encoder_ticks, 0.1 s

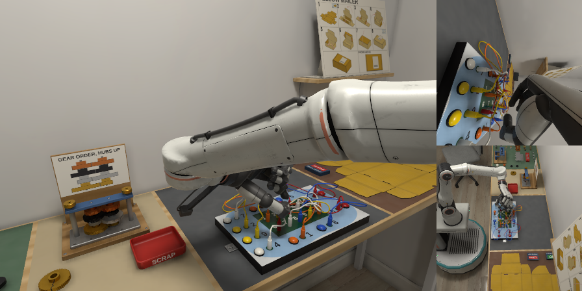R joints -19 6 107 -100 112 19, 498 -91 89, -46 -66 -59, 76 -63 11, 9, tips 24 44 155, 25 89 157, 9 61 104, -14 57 94, -31 56 83. Torso joints 296. Base. Camera 90 313 419, 84 -44 -31, -48 -88 -3
1831,2120,3263,914,3328,2260,9,24,44,155,25,89,157,9,61,104,-14,57,94,-31,56,83,296,0,0,2048

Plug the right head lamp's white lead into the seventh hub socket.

1843,2081,3220,941,3324,2209,23,24,35,155,24,98,156,9,61,105,-14,57,94,-30,55,85,296,0,0,2048
